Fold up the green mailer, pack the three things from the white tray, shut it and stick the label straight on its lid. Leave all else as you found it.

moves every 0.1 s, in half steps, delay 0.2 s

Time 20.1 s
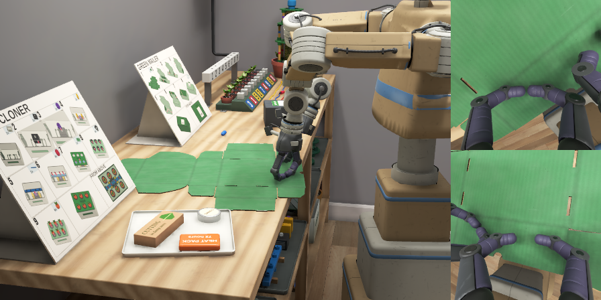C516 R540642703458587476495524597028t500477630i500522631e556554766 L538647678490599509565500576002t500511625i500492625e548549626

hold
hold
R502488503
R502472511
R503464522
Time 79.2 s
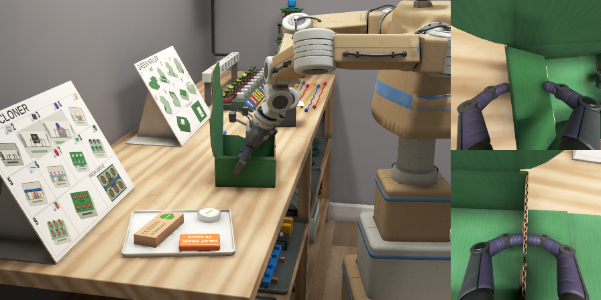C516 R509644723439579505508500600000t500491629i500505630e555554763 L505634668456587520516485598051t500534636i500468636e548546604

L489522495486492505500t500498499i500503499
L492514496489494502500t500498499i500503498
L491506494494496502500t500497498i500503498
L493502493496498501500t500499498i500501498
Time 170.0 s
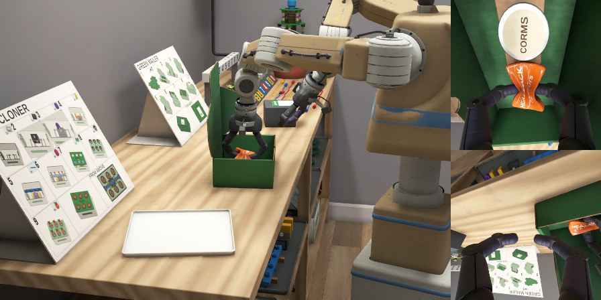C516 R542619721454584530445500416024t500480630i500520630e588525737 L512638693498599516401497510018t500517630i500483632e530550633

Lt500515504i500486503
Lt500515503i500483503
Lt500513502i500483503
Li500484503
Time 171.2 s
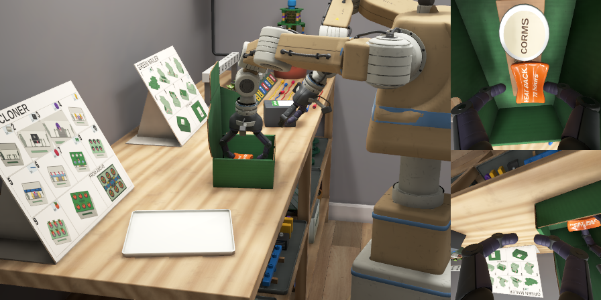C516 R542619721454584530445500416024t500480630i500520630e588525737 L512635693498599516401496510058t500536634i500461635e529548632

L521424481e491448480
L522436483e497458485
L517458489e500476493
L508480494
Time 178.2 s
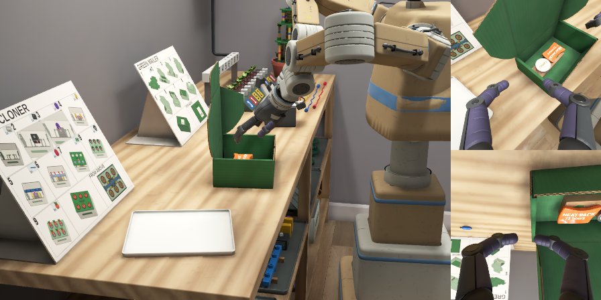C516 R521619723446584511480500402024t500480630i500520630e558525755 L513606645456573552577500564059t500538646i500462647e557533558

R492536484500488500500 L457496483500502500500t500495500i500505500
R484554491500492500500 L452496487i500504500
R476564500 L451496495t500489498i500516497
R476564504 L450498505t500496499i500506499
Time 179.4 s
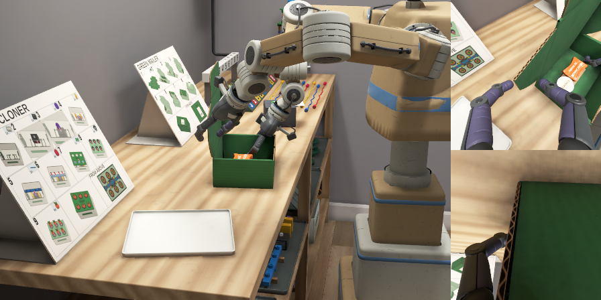C516 R515642719446584506490500401018t500483630i500517630e554545754 L489606651457573553578500563044t500531646i500471646e549534569

Ri500495500 Le496500508
R501498502i500495500
Ri500495500
R504502502i500495500
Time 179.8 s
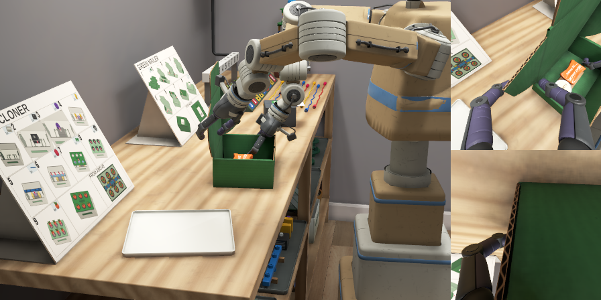C516 R515642719446584506490500400015t500480630i500511631e554545754 L489606654457573553577500563044t500531646i500471646e547534572

R504506502i500495500
R503508501t500505499i500497498
R503508501t500510496i500490493
Rt500515492i500483487
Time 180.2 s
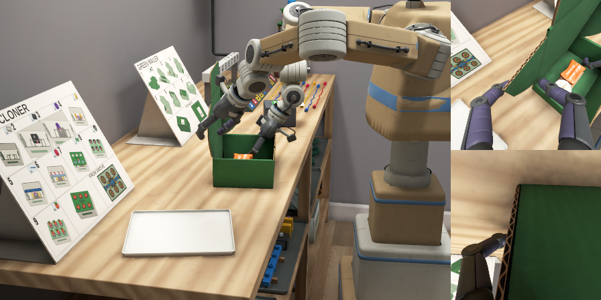C516 R515643719446584506490500401010t500480630i500506631e554546754 L489606654457573553577500563044t500531646i500471646e547534572

Rt500516490i500479483
hold
Rt500517490i500477483
R504504502 L504496502500498500500
R503508501 L510494508503488498500
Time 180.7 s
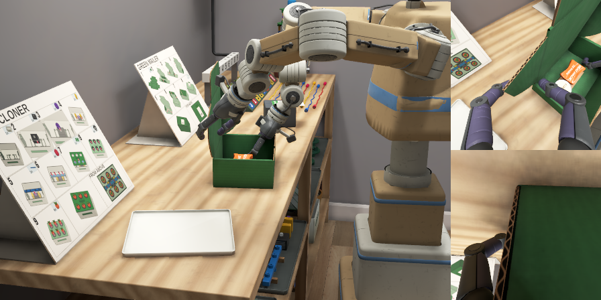C516 R515644719446584506490500401004t500484629i500505629e554546754 L489606654457573553577500563044t500531646i500471646e547534572

R503510501e499518506 L516494513505474494500
Re500522510 L513494515511450488500
L506490515519428482500
L509488513534414475500
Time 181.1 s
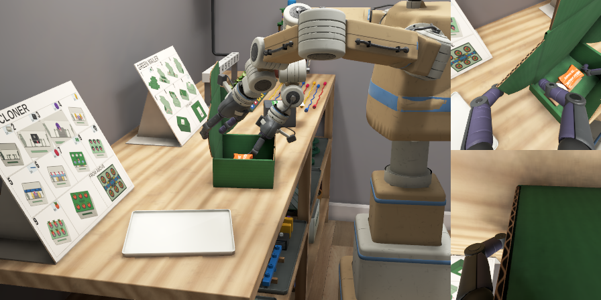C516 R515644719446584506490500401004t500484630i500505629e554547755 L491606655452573548567495574044t500531646i500470646e546533573

L514484510545406470500
L519484506551414468500
L523486509552428470500e495494518
L525490512547440473500
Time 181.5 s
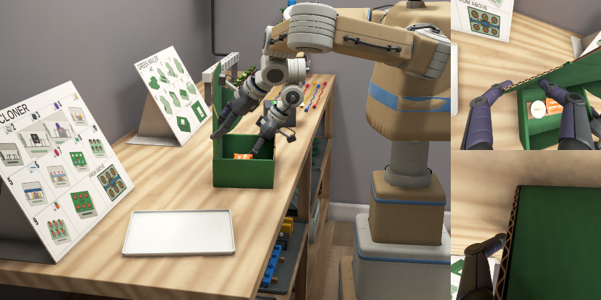C516 R515644719446584506490500401004t500484630i500505629e554548755 L493603657440573533506463593045t500530646i500469646e543531583

L525496519535454481500
L527504532510486493500
L529510546486518507500
L527512554468540517500i500502500
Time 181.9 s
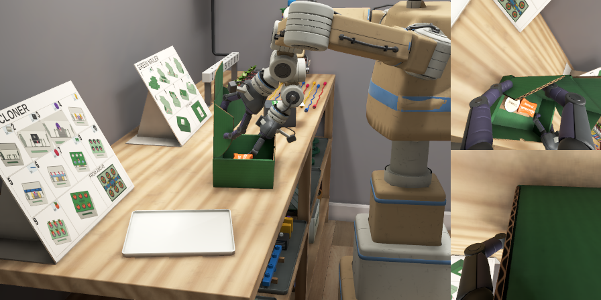C516 R515644719446584506490501401004t500484630i500505629e554548755 L498602660439573532466440572045t500530646i500469646e541531586

L521512556457550522500
L511510555460550523500i500503501
L501510555463546520500
L489508548473532514500
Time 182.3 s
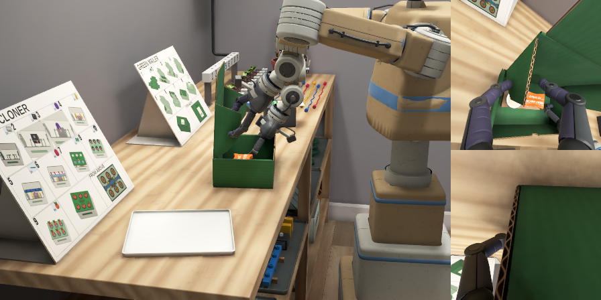C516 R515644719446584506490500401004t500484630i500505629e554548755 L502605671439573531497459591045t500530646i500469646e539529599

L479502543484520508500i500504500
L468500539493512504500
L464502529i500506499
L463504520501500502500
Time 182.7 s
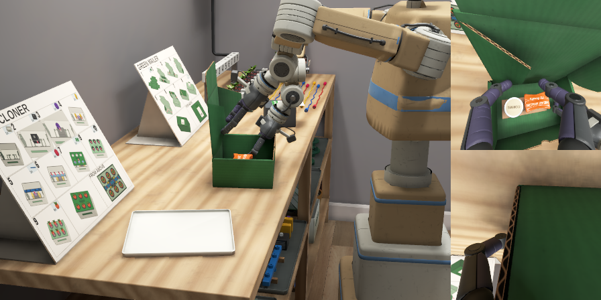C516 R515644719446584506490500401004t500484630i500505629e554548755 L499607681440574531520477595046t500530646i500468648e538529610

L467506512
L481504508
hold
R504510502 Li500501500
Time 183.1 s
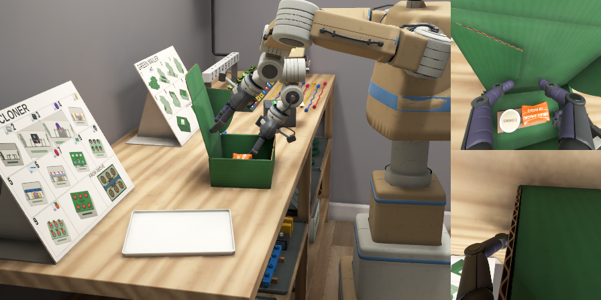C516 R514644719446584506489501401004t500484630i500505629e554548755 L491608684439573531521477595042t500530646i500472646e538532613

hold
Li500500499
Li500499500
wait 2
Li500499501
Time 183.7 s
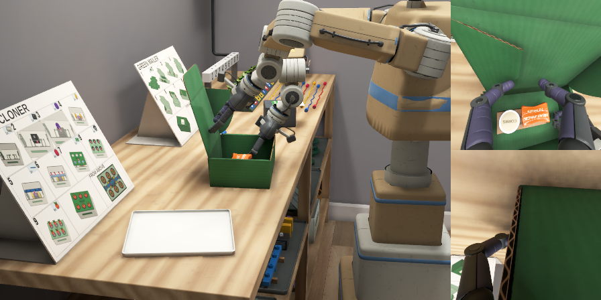C516 R514644719446584507489501401004t500484630i500505629e554548755 L491608684439573531521477595043t500530646i500471646e538533614

L506498498
L528498488e502490492
R504508502t500513492i500482487 L556500479i500498501
R502500503t500505498i500493497 L579500470
R503492505t500499500i500501500 L593496466505498497500t500502500i500496501
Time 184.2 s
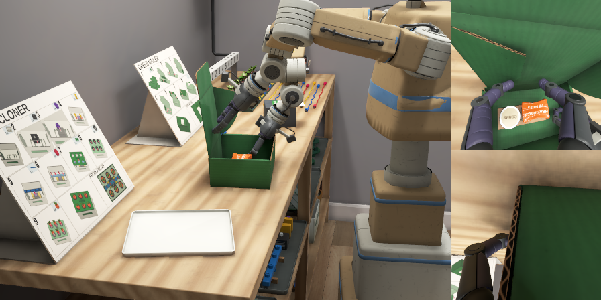C516 R514644719446584507489501401004t500484630i500505629e554548755 L495608683439573532521477595042t500530646i500471646e538531613

R503488505t500497500i500503500 L585488469526480485500
R504486502t500495499i500505499 L566482477549462472500i500498500
R503486501t500490501i500515500 L548478485562452463500e501508437
R503484498t500496500i500513500 L532476490567448459500i500500499
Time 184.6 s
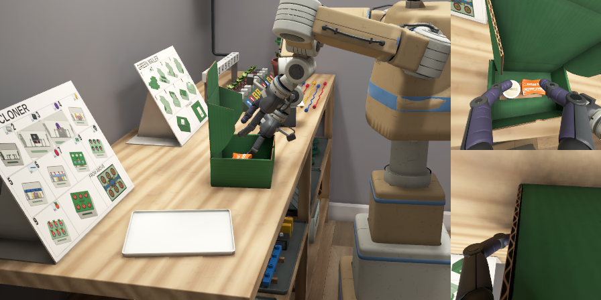C516 R514642720446584506490500401009t500482630i500507630e554547756 L512607677441572536510462592048t500532646i500468647e538529609

R513464498t500488501i500519500 L523476494570448460500
R523442499500498500500t500493499i500513500 L521476495570450460500
R529420497500494500500t500495499e510438510 L519474496570450457500
R534412496498484501500e516430523 L519474499569448456500
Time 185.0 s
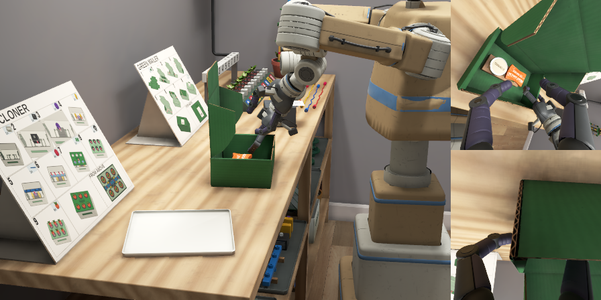C516 R516637720446584505490500400036t500471631i500524630e554544757 L518603675445567550463427557048t500532646i500468646e539532595

R526438499498454501500t500501500e527456579 L514474503565452453500
R514474503498426501500 L509472506561458451500
R506488505495412503500 L501468512558462443500
R503490505495408506500 L496466515558466439500
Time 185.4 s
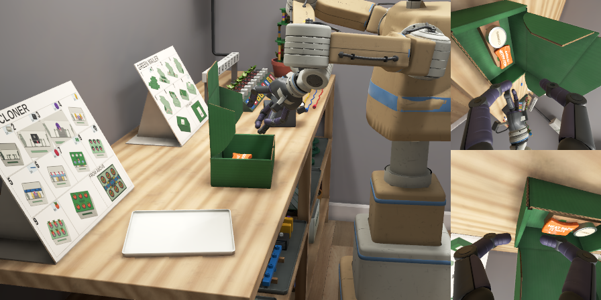C516 R522622718446584491515499401044t500469630i500530630e558531765 L521597675445557561427432497048t500532646i500468646e541540583

R501490502495406506500 L493462514557468435500
R500490500495406506500e541518557 L489462512558472432500e522518461
R498492501493406507500e516506520 L486462512558474432500
R497494499493406504500 L486462515559474431500
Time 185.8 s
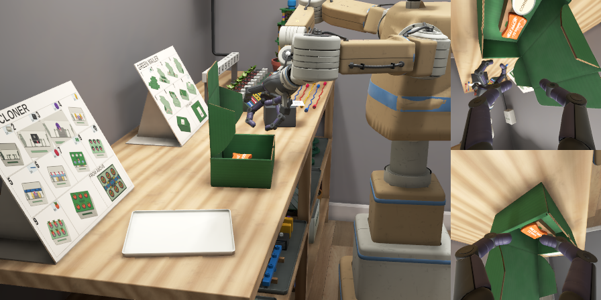C516 R523621718462581456574498433044t500470630i500530630e570538792 L519590679453552572412483455048t500532646i500468646e544545574

R499500498495428503500 L486462515559472431500
R502510499497460502500 L487464513558472432500
R504508499498480501500 L488462515559472431500
L491464516559474433500
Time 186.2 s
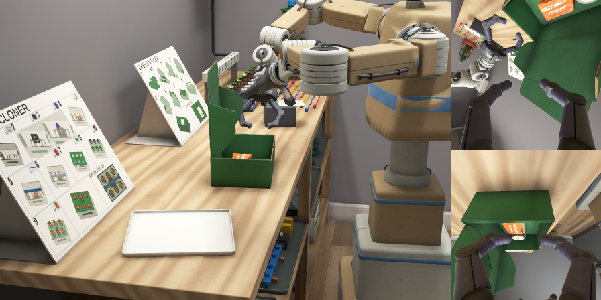C516 R523621718491579439599500485044t500470630i500530630e570538792 L516582682461539583433550445048t500532646i500468646e548550568

L493470514550478442500
L493476512536482456500e498518504
L497486507522490475500e498506504
Le499504503
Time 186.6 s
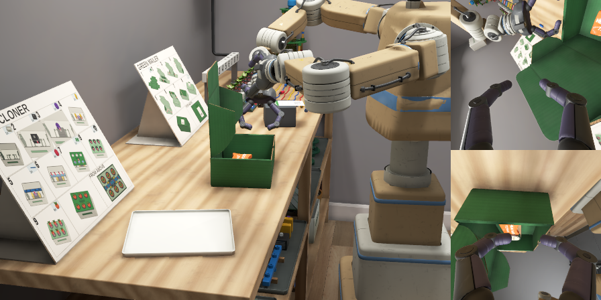C516 R523622718494578438600500491044t500470630i500530630e569539791 L513575685459523588475590465048t500532646i500468646e549558567

hold
hold
R501506504500502500500 L487494506508494480500
R497512507500504500500 L467492512517488454500
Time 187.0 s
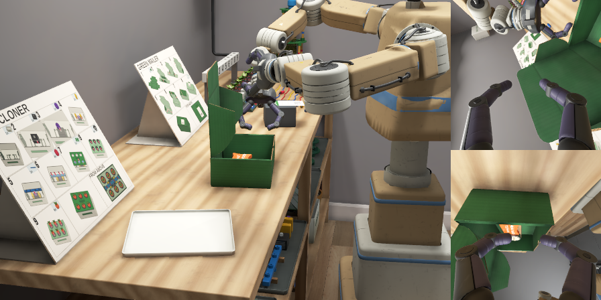C516 R523622718494578438600500491044t500470630i500530630e569539791 L513574686458520589482594470048t500532646i500468646e549559567

R499512506 L452490518525486437500
R501510502 L444488521531484428500
R503512501 L439488520532482425500
R504512502 L440492519528482430500
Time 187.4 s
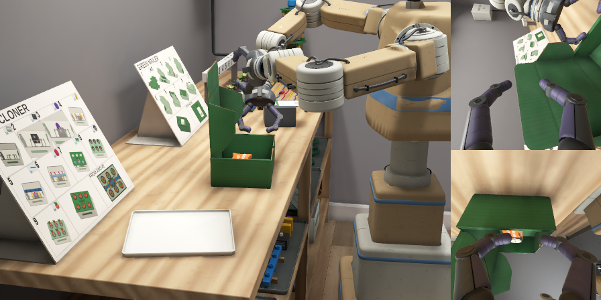C516 R522624719493578438599500489044t500470630i500530630e569540791 L504572689458522588519597485048t500532646i500468646e547558571

R505514504i500500501 L450504512518488459500
R504518507 L463516506
R504518507t500499502 L479528502
L496534501498502504500e501512504
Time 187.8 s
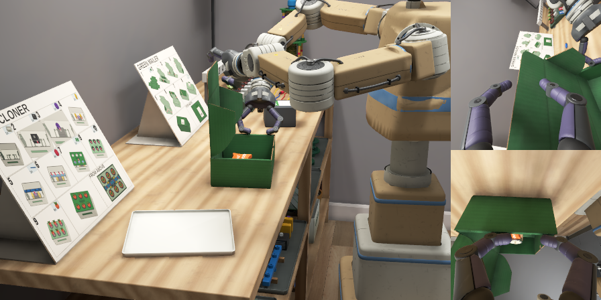C516 R522626718493578438599500489044t500470629i500530629e569542791 L492573692459524588557582504048t500532646i500468646e543559578

Ri500499503 L503526498489508522500
L505514494479516548500
L507506488472522565500
Rt500499503 L505502487468522575500
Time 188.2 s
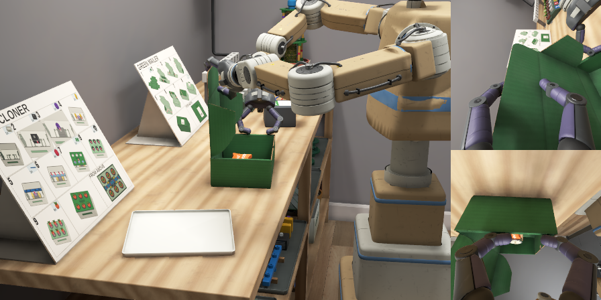C516 R522626719493578438599500489044t500470629i500531629e568542791 L491579692460524588547588497048t500532646i500468646e543562579

Ri500499504 L509504489472518572500
L515506490476512572500e507500486
Rt500498503 L519508492481504571500i500501500e510512483
L520510494483498572500e511526488
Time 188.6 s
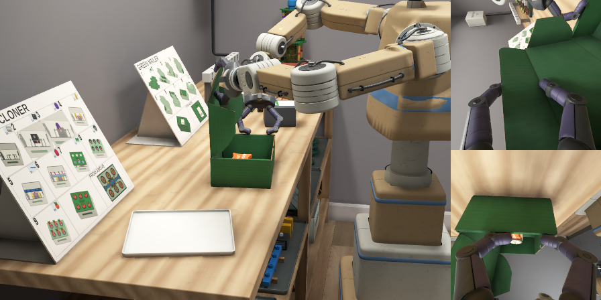C516 R522625719493578438599500489044t500470630i500530630e568542791 L493580689461522589494596474048t500532646i500467646e544560576

L519516492480488577500t500496499i500507499e511538495
L517518493473478581500t500493499i500513498e510550508
L514522495471470571500t500489497i500520495e509562523
L509522496473466560500t500489497i500520495e508568536
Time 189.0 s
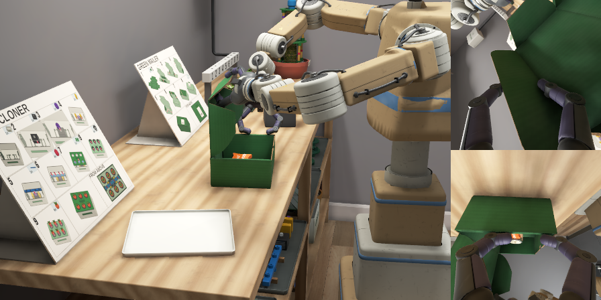C516 R522625719493578438599500489043t500470630i500530630e569542791 L497583687448510585447574458044t500528645i500467646e546565573

L505520497477476540500t500492498i500515497
L502514496482484524500t500499500i500507499
L501508497491492511500t500502501i500504500
Rt500497502 Lt500504501i500502500
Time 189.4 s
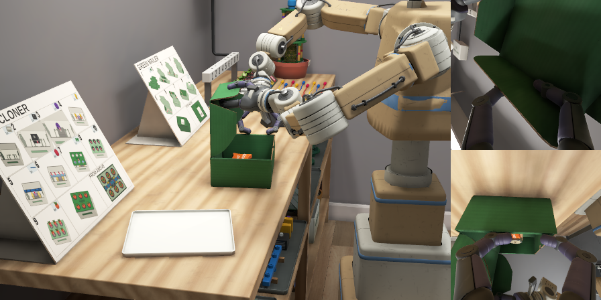C516 R522625719493578438599500489043t500470630i500530630e568542791 L498587686431502572435541436029t500521644i500476645e548577579

Lt500504501i500501500
L500500500502500499500t500504501i500501500
Rt500497503 L499494503510508486500i500500501
L498484504519516470500t500505501i500497501
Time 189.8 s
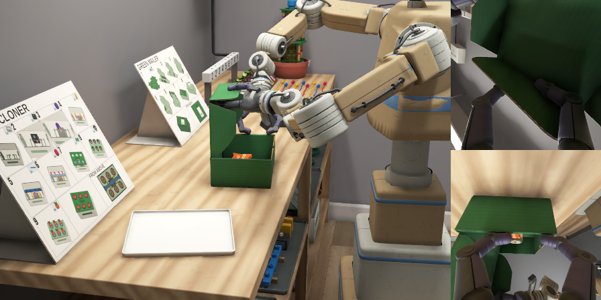C516 R522625719493578438599500489043t500470630i500530630e568542791 L498588686429502571435538434035t500525645i500474646e548578580

L493478507525526454500t500505501i500495501
Ri500500503 L490474510529532439500t500506500i500495500
L487476509527528429500t500506500i500495500
L485478510522522425500t500505500e486446497
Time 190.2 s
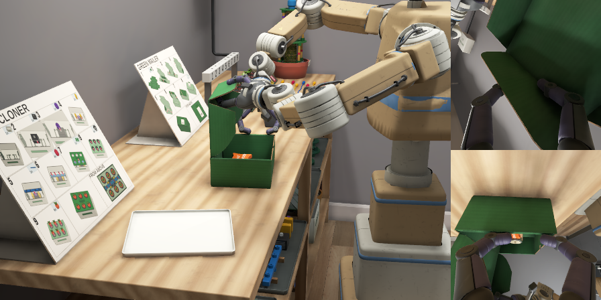C516 R522625719493578438599500489043t500470630i500530630e568542791 L497585687441506580440563451042t500529646i500471647e548572576

L482480510518512430500i500497500e484454508
L491482508513504438500i500499500
Rt500496503 L534470501507500461500i500501500
L579458492499500488500t500507500i500494500
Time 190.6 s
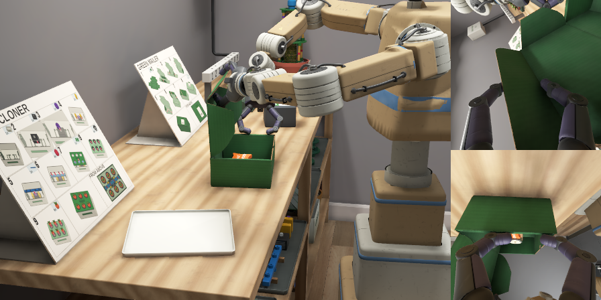C516 R522625719493578438599500489043t500470630i500530630e569542791 L494581688458519589477593470051t500534646i500467647e545562574

L593448495488508508500t500508500i500492500
L581444505476520519500t500506500
Re496512498 L548434518459532533500e487396521
L515430529446540542500e483370553
